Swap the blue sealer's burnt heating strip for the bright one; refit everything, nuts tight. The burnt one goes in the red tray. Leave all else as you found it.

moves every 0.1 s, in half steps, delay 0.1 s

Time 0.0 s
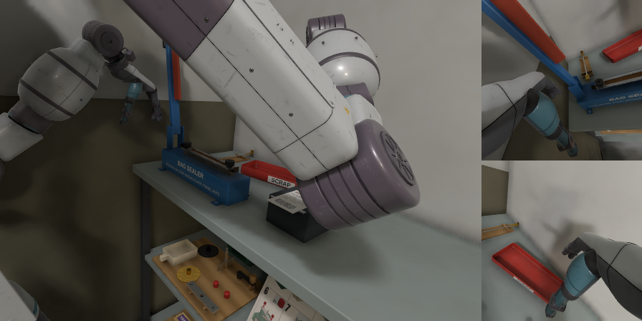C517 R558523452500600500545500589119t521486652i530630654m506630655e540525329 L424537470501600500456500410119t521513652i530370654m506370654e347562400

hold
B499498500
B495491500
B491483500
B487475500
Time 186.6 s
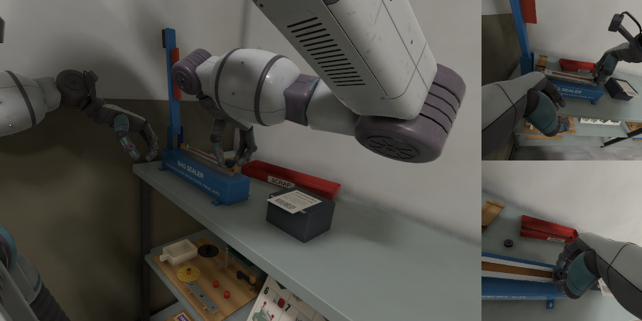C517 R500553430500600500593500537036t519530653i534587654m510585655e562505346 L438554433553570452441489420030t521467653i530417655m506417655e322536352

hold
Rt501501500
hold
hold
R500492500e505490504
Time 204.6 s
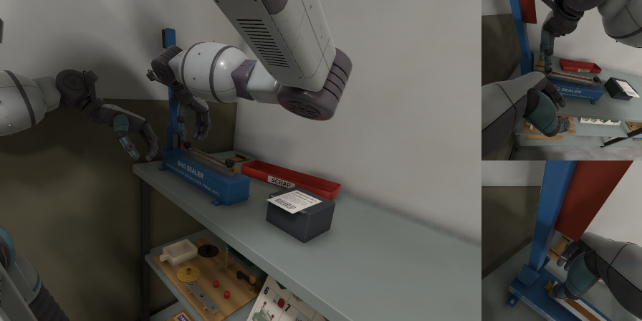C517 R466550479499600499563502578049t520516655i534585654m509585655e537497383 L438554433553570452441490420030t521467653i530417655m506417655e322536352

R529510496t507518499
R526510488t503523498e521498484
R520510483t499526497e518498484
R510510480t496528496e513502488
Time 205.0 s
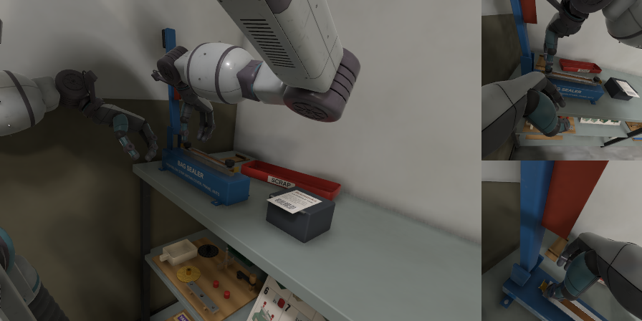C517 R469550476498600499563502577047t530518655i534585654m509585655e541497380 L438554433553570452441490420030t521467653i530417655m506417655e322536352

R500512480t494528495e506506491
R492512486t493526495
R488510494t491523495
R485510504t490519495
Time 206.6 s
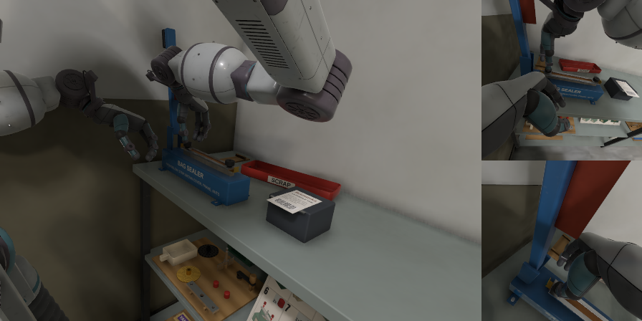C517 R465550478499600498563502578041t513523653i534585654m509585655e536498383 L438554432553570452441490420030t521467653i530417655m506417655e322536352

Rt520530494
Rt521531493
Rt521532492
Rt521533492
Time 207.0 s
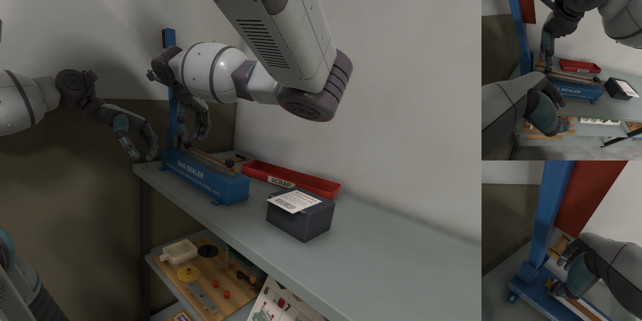C517 R465550478499600498563502578041t522524654i534585654m509585655e536498383 L438554432553570452441490420030t521467653i530417655m506417655e322536352

Rt515534491
Rt495497501
R507498500t488480506e506490501
R517496500t487477506
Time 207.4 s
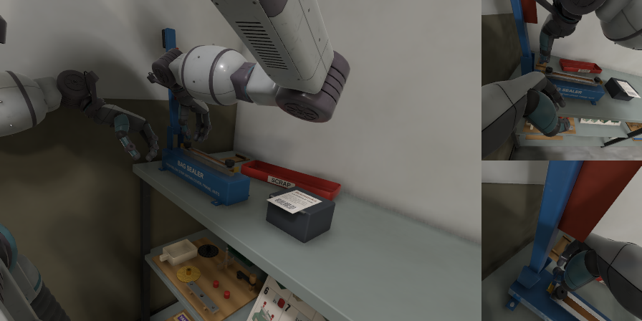C517 R466551480500600500563500577019t530546650i534585654m509585655e536498383 L438554433553570452441489420030t521467653i530417655m506417655e322536352

R524498499t492485503
R524502495t496493501
R521504484t495493501
R515504476t495493502
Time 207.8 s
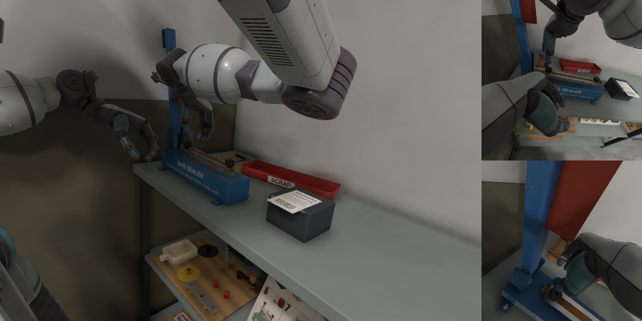C517 R470551480500600500564500577030t525535652i534585654m509585655e540497381 L438554433553570452441489420030t521467653i530417655m506417655e322536352

R506504471t494492502
R493504470t494490502
R482504473t495487502
R474504482t499487502
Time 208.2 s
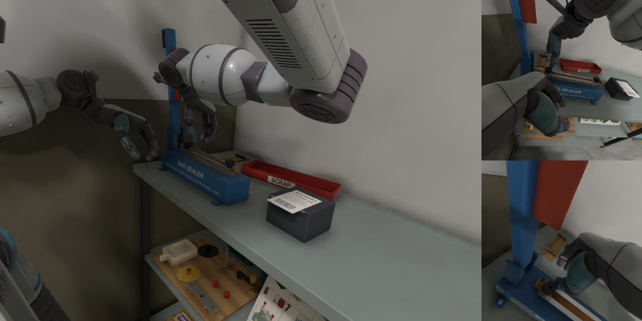C517 R471551475500600501564500577030t518535653i534585654m509585655e542498378 L439554433553570452441489420030t521467653i530417655m506417655e322536352

R468504494t502489501e485500514
R468504504t503492501
R474502515t505496501
R482502523t506501500
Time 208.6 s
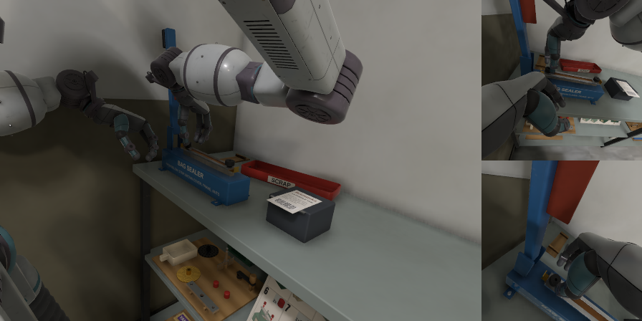C517 R466551474500600500563500577043t517522654i534585654m509585655e538499381 L438554433553570452441489420030t521467653i530417655m506417655e322536352

R495500526t505504500
R505500526t504507499
R514500522t503510499
R522502519t501512499
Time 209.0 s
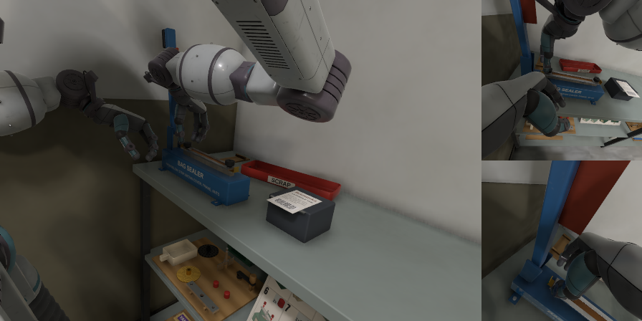C517 R464551479500600500563500577044t523521654i534585654m509585655e536498383 L438554433553570452441490420030t521467653i530417655m506417655e322536352

R529504508t500512499
R533504500t497513498
R532504489t494513498e524494485
R530506480t490514498
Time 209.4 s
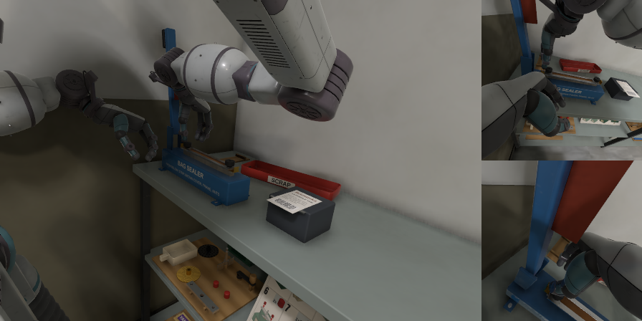C517 R468550480499600500564501577040t532525654i534585654m509585655e538498382 L438554433553570452441490420030t521467653i530417655m506417655e322536352

R525506474t488514498
R517506470t482513497
R508506471t478511497
R502504473t475508498
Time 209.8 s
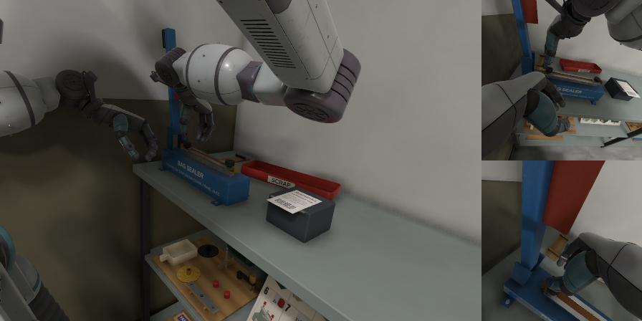C517 R468550476498600501565500576031t541534652i534585654m509585655e540499379 L438554433553570452441489420030t521467653i530417655m506417655e322536352

R498496477498486497500t472504499
R496486478498470497500t469500499e528474491
R497480480498458497500t467497499e539464485
R500482483499454498500t468500497e541466481
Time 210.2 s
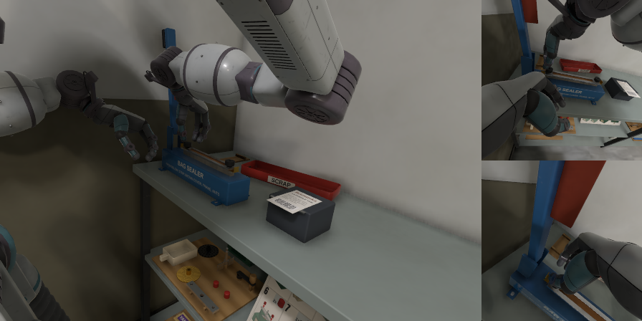C517 R466548473500600500553500585028t515537651i534585654m509585655e544496378 L438554433553570452441490420030t521467653i530417655m506417655e322536352

R490494490500454500500t499496501e534478482
R485506494500456500500t512494503e530484483
R486506498500458500500t515495503e527482482
R493504498498460501500t509497501e527480482
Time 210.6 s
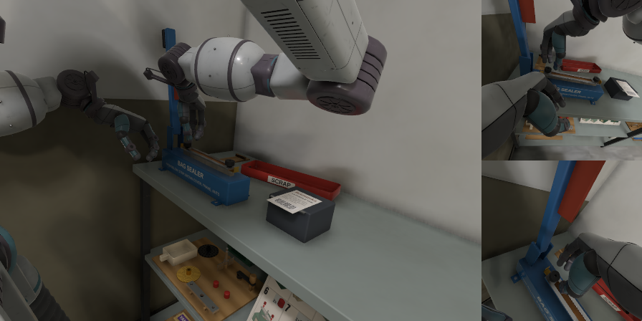C517 R464548471501600501528499596032t515533653i534585654m509585655e549491375 L439554433553570452441489420030t521467653i530417655m506417655e322536352

R502500499500472503500
R502500499500486503500
R502506499
R498514501
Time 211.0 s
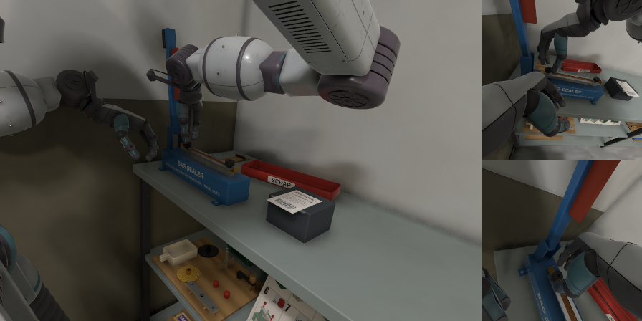C517 R463548471500600500511500599034t521531653i534585654m509585655e552490373 L439554433553570452441489420030t521467653i530417655m506417655e322536352

R500520500
R500520500
R502514499
hold
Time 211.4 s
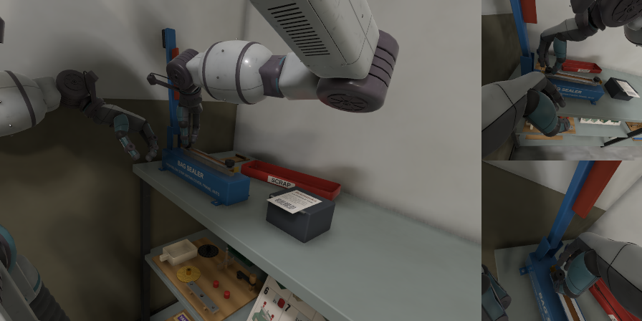C517 R463552471500600501511499599034t521531653i534585654m509585655e551492373 L438554433553570452441489420030t521467653i530417655m506417655e322536352

hold
R500508500m500499499
Rt500504500i500497500m500495500
Rt500507500i500494500m500492500
Rt500510500i500491500m500490500
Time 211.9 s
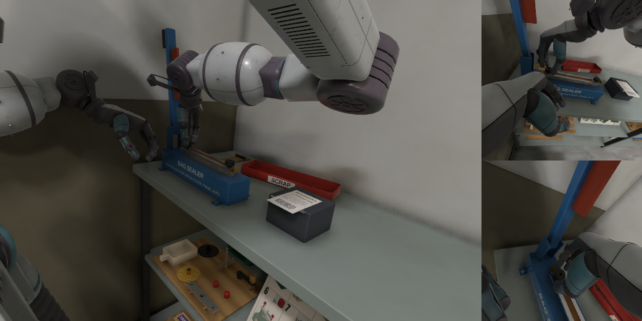C517 R463552471499600501511499599028t521534653i534583654m509581655e552492372 L438554433553570452441489420030t521467653i530417655m506417655e322536352

Rt500511500i500489500m500495500
Rt500498500i500490500m500495500
Rt501503499i500499500m500498500
Rt503520494i498493497m500491496
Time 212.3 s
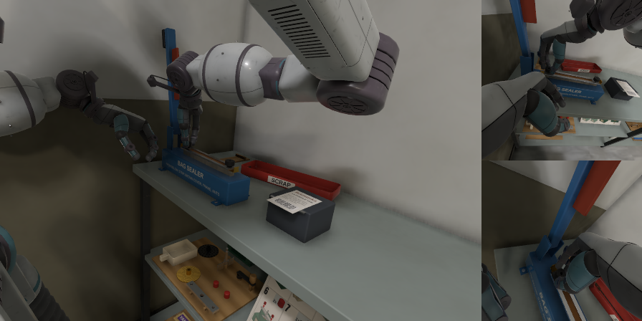C517 R463552471500600501511499599019t521536654i534575655m509576655e551492372 L438554433553570452441489420030t521467653i530417655m506417655e322536352

Rt505537486i497486494m499485492
Rt506545480i497481492m499481490
hold
Ri496480492m499480490
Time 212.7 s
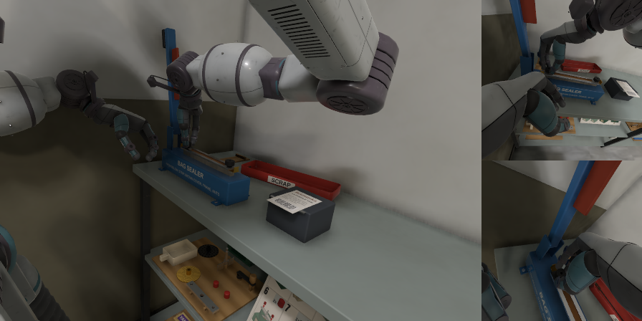C517 R463552471500600500511500599014t522540653i535575654m509574654e551492372 L438554433553570452441489420030t521467653i530417655m506417655e322536352

Rt505542481
R498500501500522500500
R498500501500552500500e462526523
R498500501500574500500
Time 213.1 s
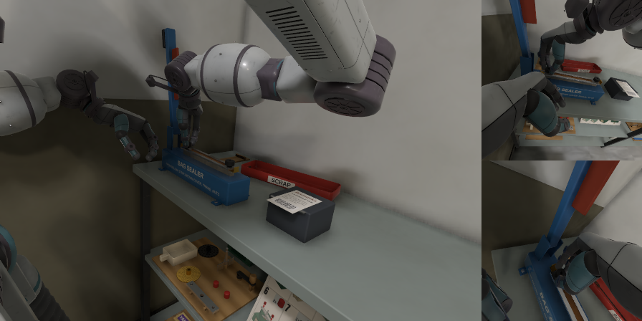C517 R463552471499600500533500594015t521539653i534575654m509574654e548495374 L438554433553570452441489420030t521467653i530417655m506417655e322536352

R500500503499580498500
R500500503499582498500e423542541
R498500501500580497500
R498500501500574497500
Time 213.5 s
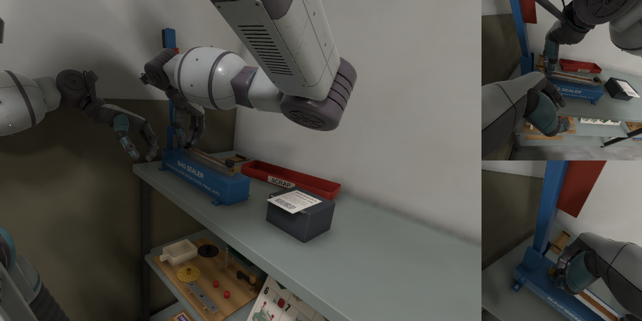C517 R463553471499600500573501568015t521539653i534575654m509574654e534504381 L438554433553570452441489420030t521467653i530417655m506417655e322536352

R500500500499566498500e429530529
R500500503499558498500e455486539
R501500502499538498500e479462538
hold
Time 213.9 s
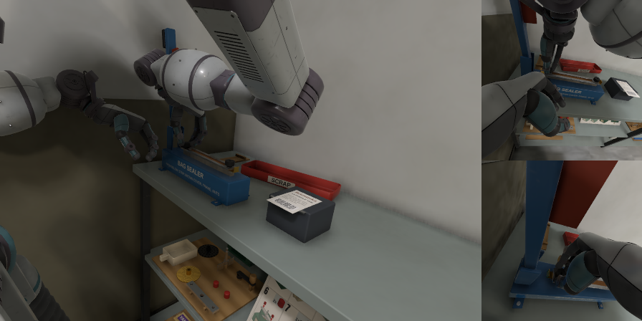C517 R463553471499600500594501535015t521539653i534575654m509574654e525504387 L438554433553570452441490420030t521467653i530417655m506417655e322536352

R501500502499504498500
hold
hold
Rt503527491i498488496m499488495
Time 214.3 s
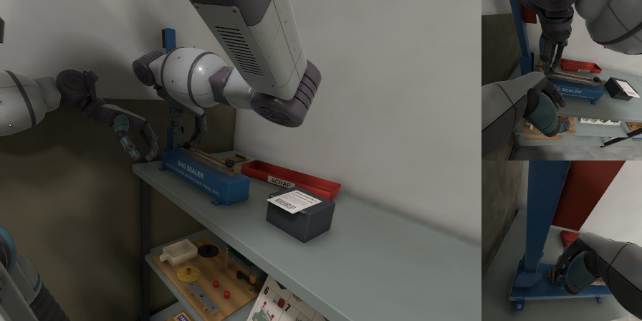C517 R463553471500600500594500534016t521538653i534575654m508574654e524503388 L438554433553570452441489420030t521467653i530417655m506417655e322536352

Rt500505499i500498499m500498499
Rt500499500i500501500m500501500
hold
R500500500t500500499i499501500m500501500
hold
Rt500497500i500504500m500504500
Rt500494500i500509500m500509500
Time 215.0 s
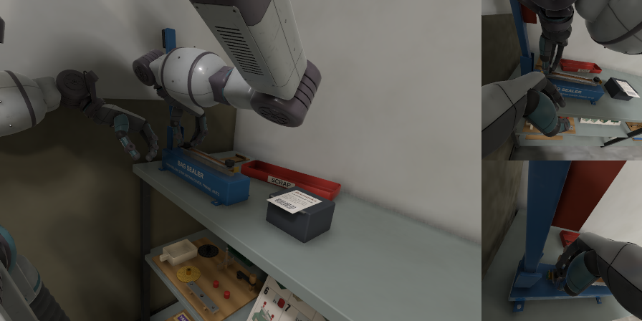C517 R463553471500600500594500534020t521536653i534577654m509576654e524503388 L438554433553570452441489420030t521467653i530417655m506417655e322536352

Rt501492500i500511500m501511500
Rt501496500i500506500m500506500
Ri500501500
Rt500501500i500498500m500499500
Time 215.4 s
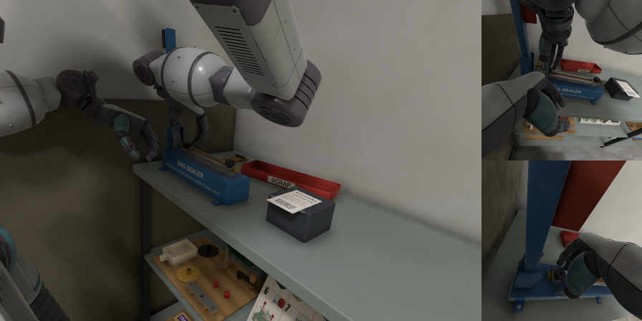C517 R463553471500600500594500534037t521529653i534587654m509586654e524503388 L438554433553570452441489420030t521467653i530417655m506417655e322536352

R500500500500484500500
R500500500500442500500e561464481
R503500500501406502500e591462459
R503500498501390502500e600472440
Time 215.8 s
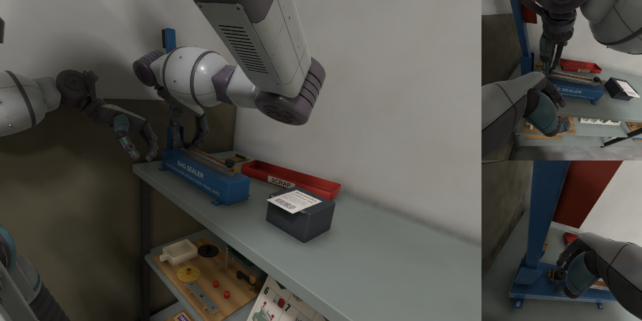C517 R463553471501600500583500556035t522530653i534585654m509585654e534497385 L438554433553570452441489420030t521467653i530417655m506417655e322536352

R502500496500402503500
R502498499501440502500
hold
hold
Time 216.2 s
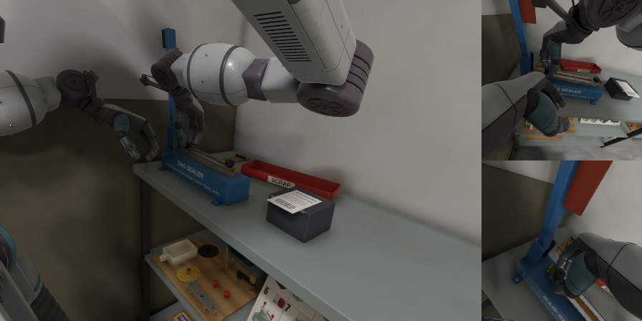C517 R463552471501600500542500591035t521530653i534585654m509585654e545494378 L439554433553570452441489420030t521467653i530417655m506417655e322536352

Rt500502500i500498500m500498500
Rt500505500i500495500m500494500
Rt500508500i500492500m500491500
Rt500510500i500490500m500490500
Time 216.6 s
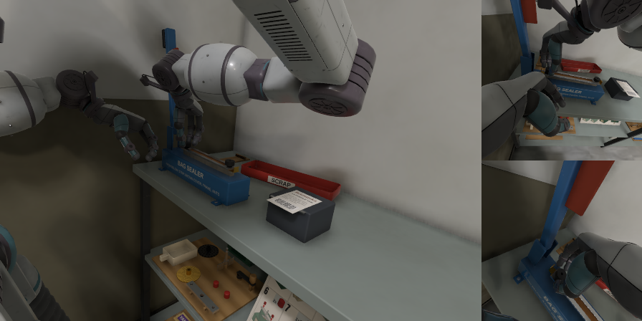C517 R463553471500600500542500591028t522533653i534582654m509582654e545494377 L438554433553570452441489420030t521467653i530417655m506417655e322536352

Rt500510500i500493500m500495500
Rt500497500i499500500
R500500500t501510496i498496498m500495497
Rt503527490i497488495m499487494
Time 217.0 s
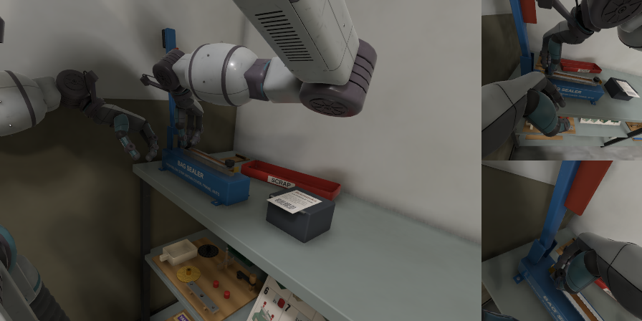C517 R463552471500600500542500591020t521536654i534577655m509576655e545494377 L438554433553570452441489420030t521467653i530417655m506417655e322536352

Rt505541482i497480492m498481490
Rt505541482i497480492
Rm499481491
hold
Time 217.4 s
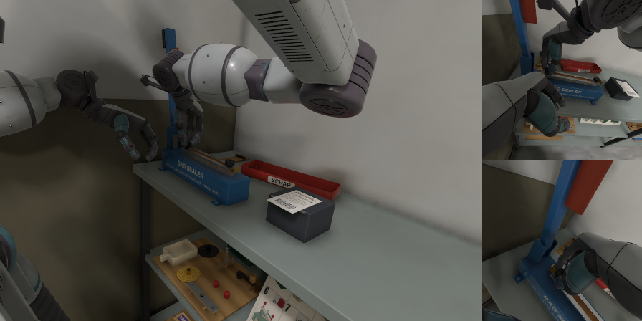C517 R463553471500600500542500591015t521540652i533575654m508574654e545494377 L438554433553570452441489420030t521467653i530417655m506417655e322536352

R501498502500508500500
R501498502500536500500
R501498502500562500500e446532528
R501498502500574500500
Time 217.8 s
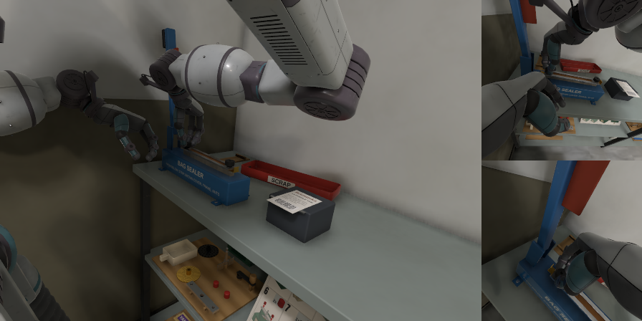C517 R463553471499600500565500576015t521539652i534575654m508574654e540498380 L438554433553570452441489420030t521467653i530417655m506417655e322536352

R501498502499576498500e424538535
R501498502499578498500e418536534
R501498502499570498500e437504540
R500498500500542497500e467484530
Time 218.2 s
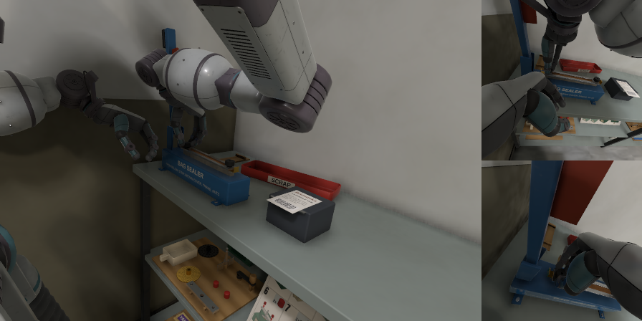C517 R463553471499600500592501540015t520539652i534575654m508574654e526504386 L438554433553570452441489420030t521467653i530417655m506417655e322536352

R502498499500516497500
R502498499
hold
Rt507536486i497483494m499483492
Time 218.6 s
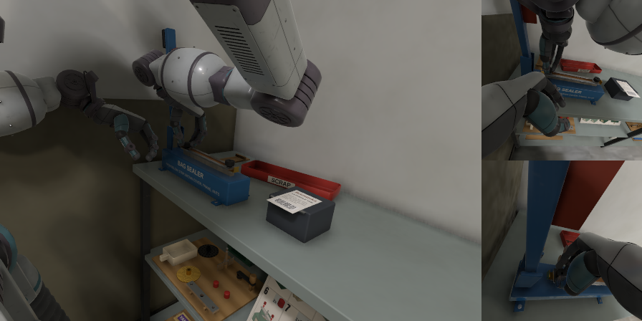C517 R463553471500600500594500534015t520539652i534575654m508575654e524502388 L438554433553570452441489420030t521467653i530417655m506417655e322536352

Rt503517495i499492498m500492497
Rt500499500i500501500m500499500
Rm500501500
hold
Rt500501500i500501500m500501500
Rt500500499i500502500m500502500
Rt500496500i500506500m500507500
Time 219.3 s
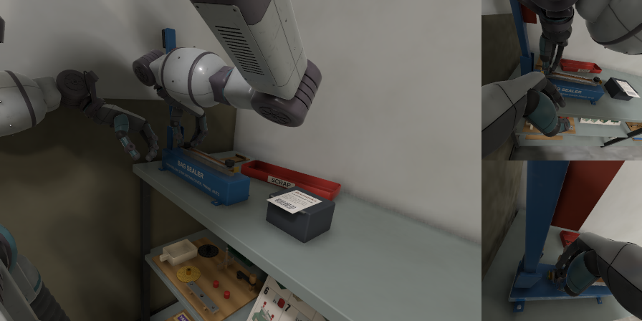C517 R463553471500600500594500534021t519536653i534577654m508577655e525502388 L438554433553570452441489420030t521467653i530417655m506417655e322536352

Rt501493500i499510500m500509500
Rt502494500
Rt502497500i500503500m500503500
hold
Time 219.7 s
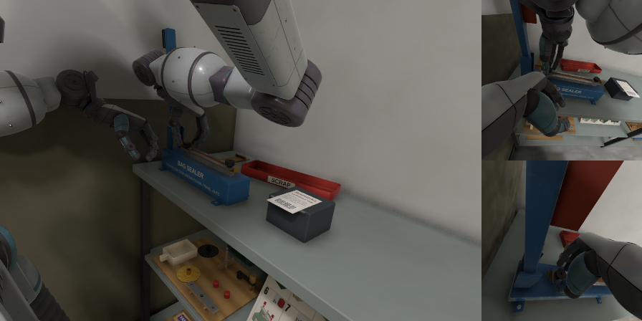C517 R463553471500600500594500533036t521530653i534586654m509585655e525502388 L438554433553570452441489420030t521467653i530417655m506417655e322536352

Rt500501501
R500500500500468500500
R501500502500424500500e578456477
R504500499500396500500e598466451
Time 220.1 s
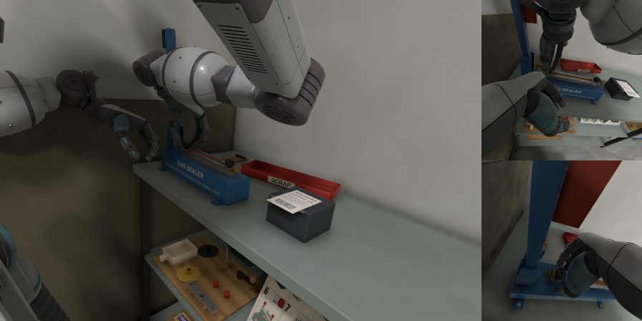C517 R463553471500600500584500554035t521531654i534585654m509585655e531499386 L438554433553570452441489420030t521467653i530417655m506417655e322536352

R503498498498390501500
R500500497500416503500
R500496500502456503500
hold
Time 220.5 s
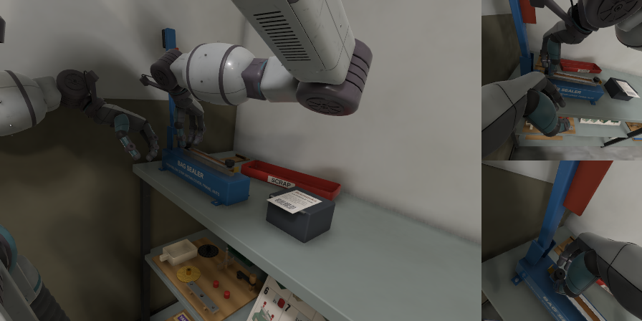C517 R463553471501600500542500591034t521531654i534585654m509585655e545494378 L439554433553570452441489420030t521467653i530417655m506417655e322536352

Rt500501500i500501501
Rt500505500i500498501m501496500
Rt500508500i500494500m501493500
Rt500510500i500490500m500490500
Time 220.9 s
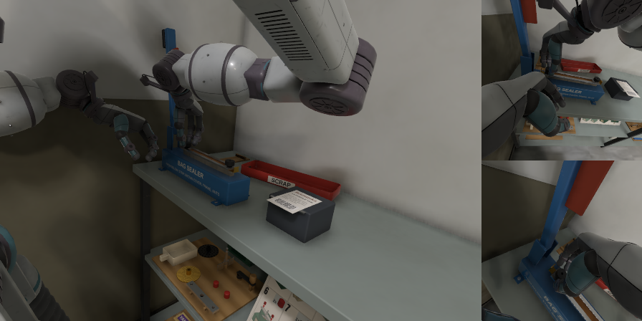C517 R463553471500600500541500591028t521535654i534584655m509582655e545494377 L438554433553570452441489420030t521467653i530417655m506417655e322536352

Rt500505500i500489500m500489500
Rt500500499i500494500m500495500
R501500502t501511497i499496498m500496498
Rt503528490i498490495m499489494
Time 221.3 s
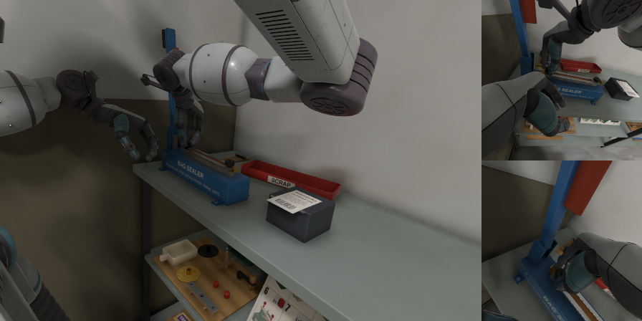C517 R463553471500600500541500591018t521537654i534576655m509576655e545494377 L438554433553570452441489420030t521467653i530417655m506417655e322536352

Rt505543482i497483493m498483491
Rt506545480i497481493m498481490
hold
R501498502500520500500t506542481
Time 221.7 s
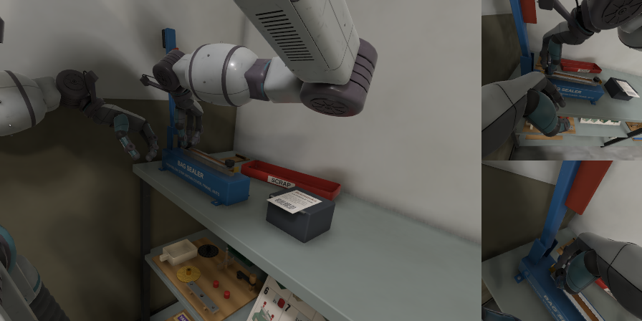C517 R463553471500600500541500591014t521540653i535575654m508575654e545494377 L438554433553570452441489420030t521467653i530417655m506417655e322536352

R502498503500548500500i496482493m500481490
R502498503500570500500e436538531
R501498502499576498500
R501498502499578498500
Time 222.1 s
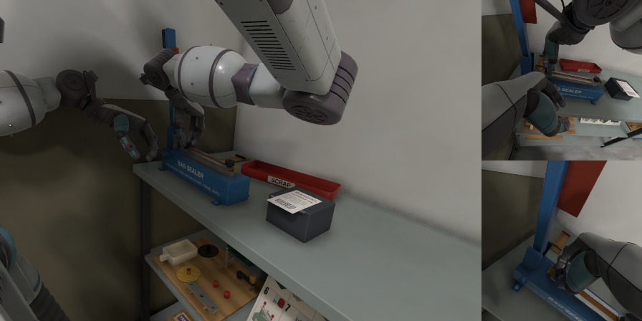C517 R463553471499600500578501563015t518540653i535574654m510577654e535501382 L438554433553570452441489420030t521467653i530417655m506417655e322536352

R501498502499578498500e425524539
R503498500500560497500t511542480m497478489e452492539
R504498499499532496500
R503498498499510498500t514542481
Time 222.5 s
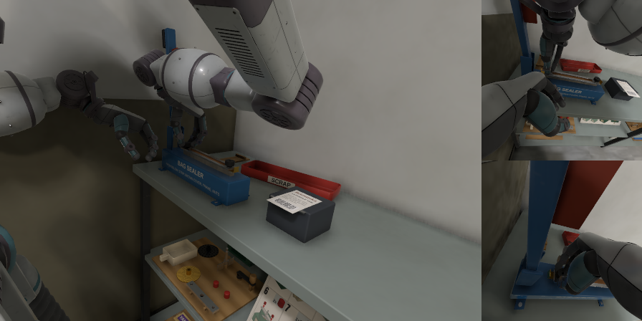C517 R462553471500600500594500534014t515541652i535573654m506577654e525503388 L438554433553570452441489420030t521467653i530417655m506417655e322536352

hold
hold
R506498498t511531489i497488496m501484493
Rt503509498i499497499m501495499
Rt499500500i500501500m500501500
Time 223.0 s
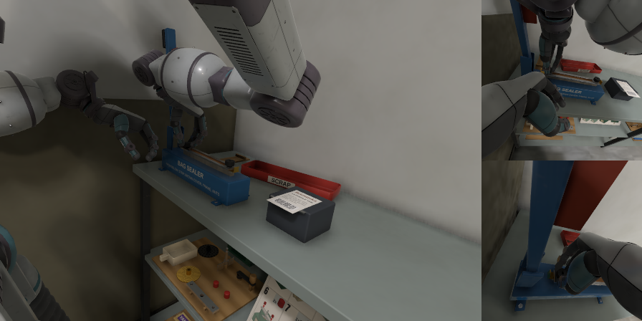C517 R462553471500600500594500534015t516540653i535573654m507577654e524503388 L438554433553570452441489420030t521467653i530417655m506417655e322536352

hold
Rt500501499m499501499
Rt500501499i500501500m499502500
Rt500499499i500503500m499504500
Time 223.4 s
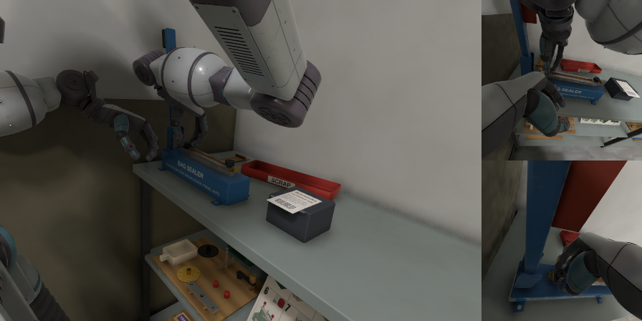C517 R463553471500600500594500533021t515536653i535576654m506579654e524503388 L438554433553570452441489420030t521467653i530417655m506417655e322536352

Rt503494500i499508500m501507501
Rt505492500i499510500m502508500
Rt506494500i499507500m503505500
Rt503498500m502501500
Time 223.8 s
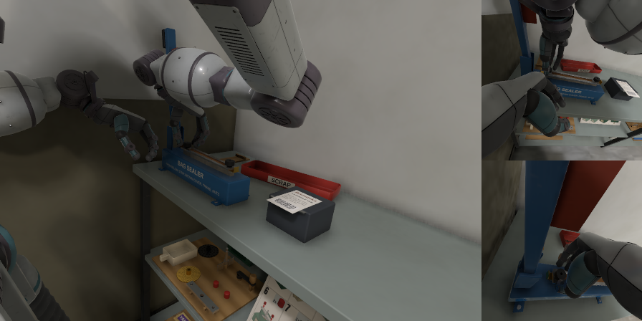C517 R463553471500600500594500533036t520529653i534585654m508586654e524503388 L438554433553570452441489420030t521467653i530417655m506417655e322536352

Rt501501500
hold
hold
R500500500500456500500e546470488
R500500500500410500500t501500501
